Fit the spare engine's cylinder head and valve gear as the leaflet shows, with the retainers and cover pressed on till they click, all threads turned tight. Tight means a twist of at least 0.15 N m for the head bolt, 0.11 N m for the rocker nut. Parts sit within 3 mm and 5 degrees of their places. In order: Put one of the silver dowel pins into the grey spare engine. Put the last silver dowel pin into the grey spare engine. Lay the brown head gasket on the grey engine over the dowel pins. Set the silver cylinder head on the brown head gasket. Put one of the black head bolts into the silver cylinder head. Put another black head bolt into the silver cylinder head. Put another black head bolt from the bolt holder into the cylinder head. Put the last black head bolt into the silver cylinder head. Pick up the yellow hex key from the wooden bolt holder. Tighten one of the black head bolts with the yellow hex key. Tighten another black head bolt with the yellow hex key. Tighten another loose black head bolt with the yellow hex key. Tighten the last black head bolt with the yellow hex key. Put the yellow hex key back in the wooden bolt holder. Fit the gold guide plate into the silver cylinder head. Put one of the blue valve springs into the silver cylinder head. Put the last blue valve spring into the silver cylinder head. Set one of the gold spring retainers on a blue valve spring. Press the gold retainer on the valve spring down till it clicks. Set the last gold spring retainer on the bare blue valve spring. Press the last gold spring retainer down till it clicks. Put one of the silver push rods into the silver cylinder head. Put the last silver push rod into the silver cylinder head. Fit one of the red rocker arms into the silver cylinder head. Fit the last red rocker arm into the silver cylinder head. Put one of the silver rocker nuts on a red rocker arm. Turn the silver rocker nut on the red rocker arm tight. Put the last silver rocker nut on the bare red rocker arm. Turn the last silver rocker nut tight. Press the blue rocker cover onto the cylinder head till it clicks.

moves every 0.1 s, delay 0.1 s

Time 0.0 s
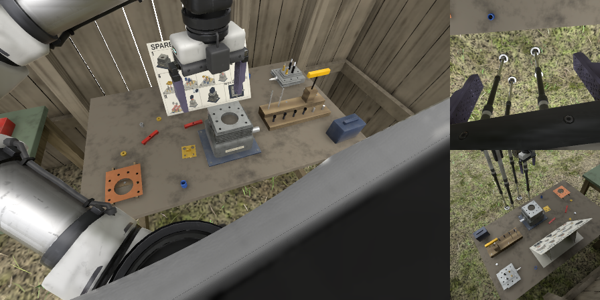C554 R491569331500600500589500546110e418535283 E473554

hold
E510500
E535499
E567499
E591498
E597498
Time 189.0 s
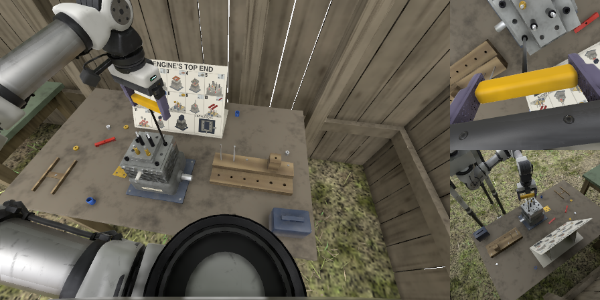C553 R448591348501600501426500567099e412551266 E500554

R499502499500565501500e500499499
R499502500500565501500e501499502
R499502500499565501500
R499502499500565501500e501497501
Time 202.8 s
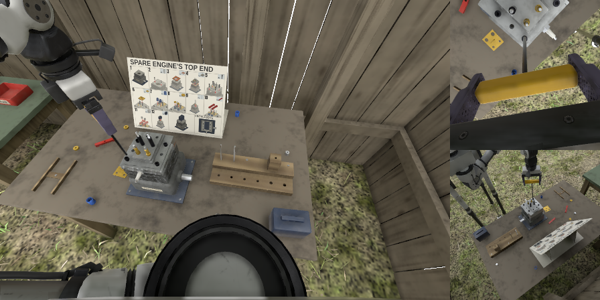C553 R423587333501600500577499436099e414542244 E500554

hold
hold
hold
R498503499
R496506498
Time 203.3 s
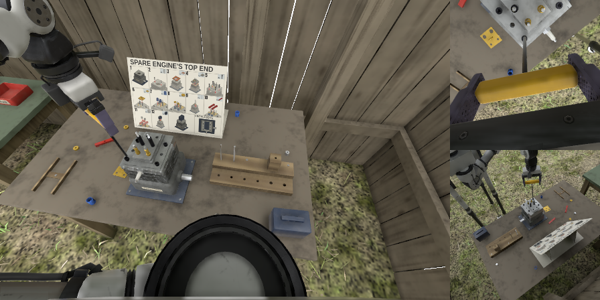C553 R423588333501600500578500437099e414542243 E500554

R497509498
R499510499
R500507500
hold
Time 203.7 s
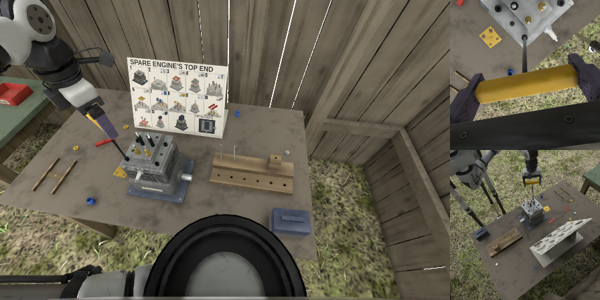C553 R422591332501600500578500437099e414543242 E500554

hold
R500502500500524500500
R500502500500549500500
R500502500500564500500
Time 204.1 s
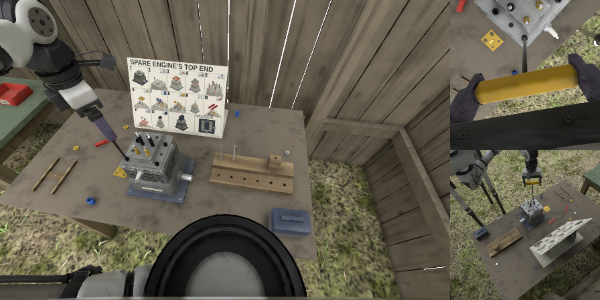C553 R422591332500600500555500417099e413546243 E500554

R499502500500565500500
R499502499500566500500e498507501
R499502499500566500500
R500502499500566500500e501498498
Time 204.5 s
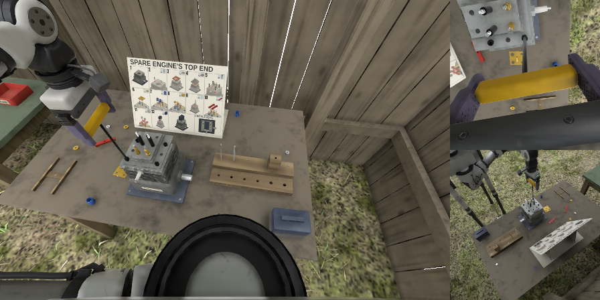C553 R422591333500600500469500405099e411550244 E500554

R500502500500565500500
R500502499500565500500e501496499
R500502499500566500500e500500500
R500502499500566500500e500499499
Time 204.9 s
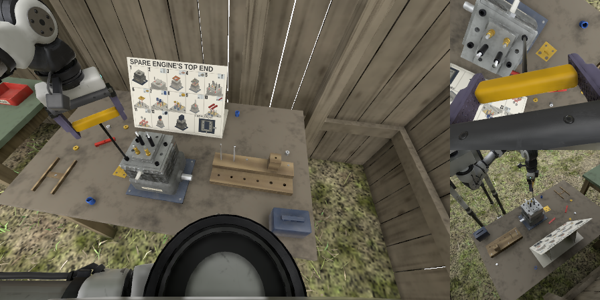C553 R422591332500600501407500464099e411550243 E500554

R499502500499565500500e500500501
R499502500499565500500e499502502
R499502499499565500500e501497501
R500502499500565500500
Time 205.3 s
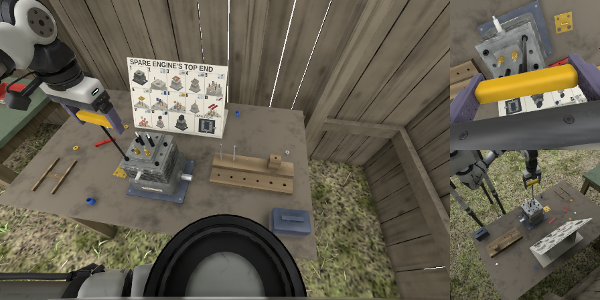C553 R422591333500600501414500550099e411550244 E500554

R500502499500565500500e501497500
R500502499499565500500e500500501
R499502499499565500500e501497500
R499502499499565501500e500500501
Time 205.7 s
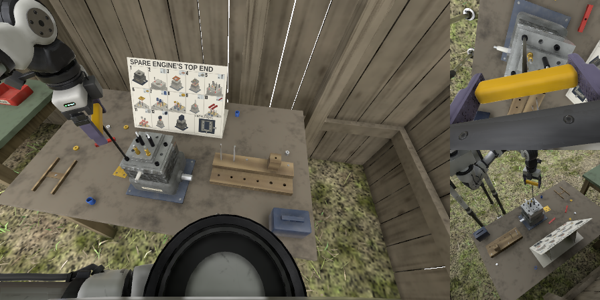C553 R422591333501600501485499599099e411550244 E500554

R499502499500565500500e499502501
R499502499500565501500e500499501
R499502500500565501500
R500502500500565501500e500500502
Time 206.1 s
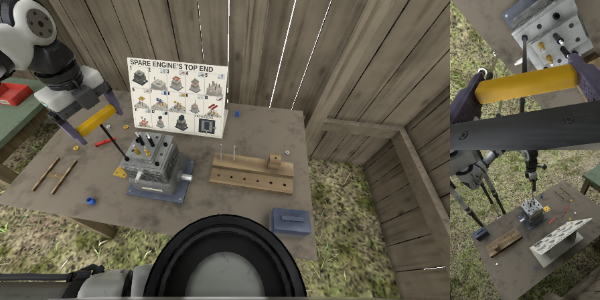C553 R422591332501600501568499573099e411551244 E500554

R499502500500561501500e500500501
R499502499500540501500
hold
R499502500
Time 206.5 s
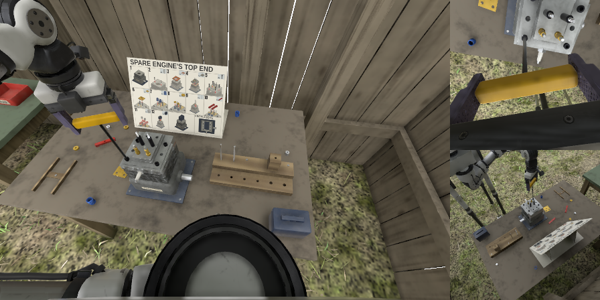C553 R422591332501600501597499524099e411551244 E500554

R499502500499500500500
hold
hold
R500495500
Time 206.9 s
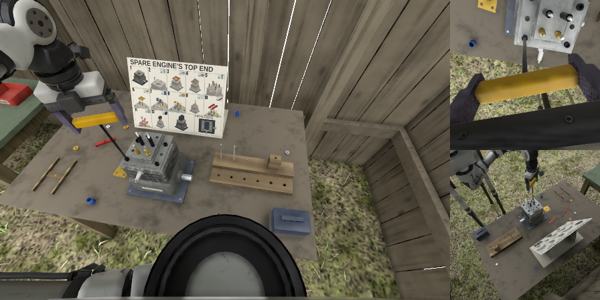C553 R422591333501600500597499524099e411551244 E500554

R500489500499495501500
R500488500499475501500
R500494500500452501500e507479496
R500499500500439500500e509476494
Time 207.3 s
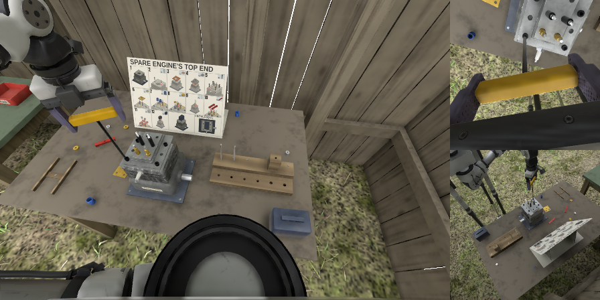C553 R422588332500600500585500553099e413546244 E500554

R500500500500436500500
R500500500500436499500e503492498
R500500500500436500500
R500500500499436500500e499503501
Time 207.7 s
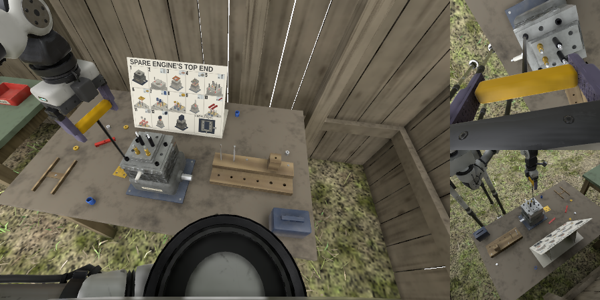C553 R422588332500600500513500599099e415541242 E500554

R500499500499436500500
R500500500500436499500e498505500
R500499500500435500500e499501500
R500500500499435500500e498504501
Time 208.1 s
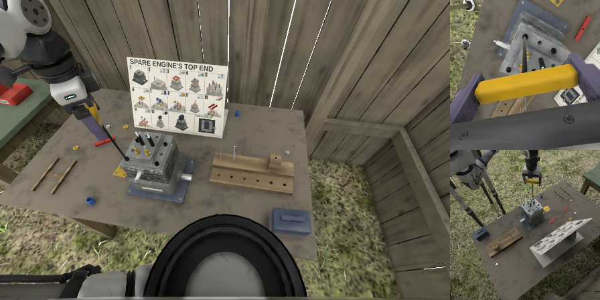C553 R422588332501600500431500573099e415541242 E500554

R500500500499436500500e501498500
R500500500500436500500e500501500
R500500500500435500500e501498499
R500500500499435500500e499502500
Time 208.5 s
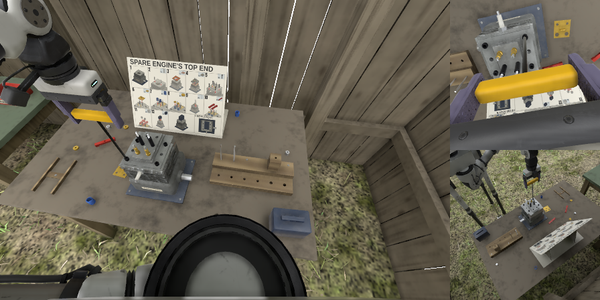C553 R422588332501600500400501493099e415541242 E500554

R500500500499436500500e499502501
R500500500499436500500e499502501
R500500500499436500500e500500500
R500500500499435500500e501498500
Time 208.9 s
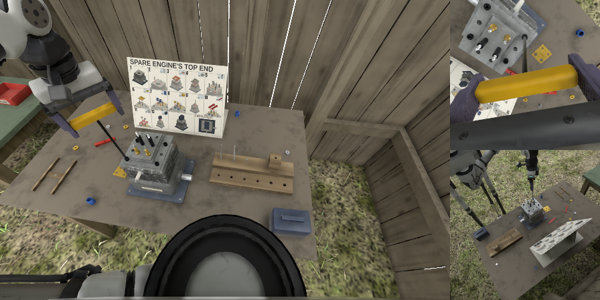C553 R421588332501600500442500418099e415541243 E500554

R501500500499435500500e500500500
R500500500499435501500e501498499
R500500500499436501500e498504500
R500500500500436500500e500500499
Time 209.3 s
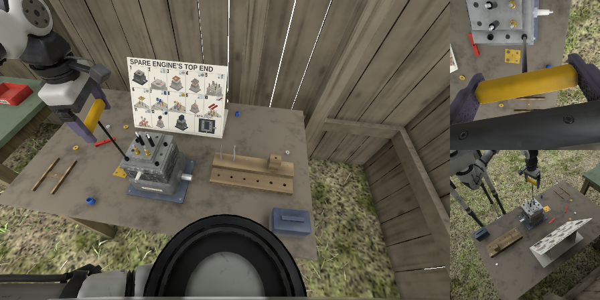C553 R421588332500600499527499404099e415541243 E500554

R500500500500440500500e498504500
R500500500499460500500e498504501
R500500500499483500500
R500500500500497500500
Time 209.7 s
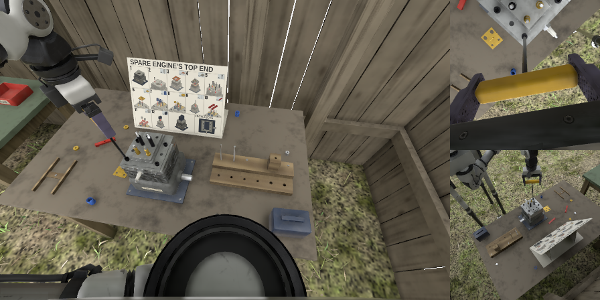C553 R422588332500600500575499434099e414543243 E500554

hold
hold
R500502500
R500505501
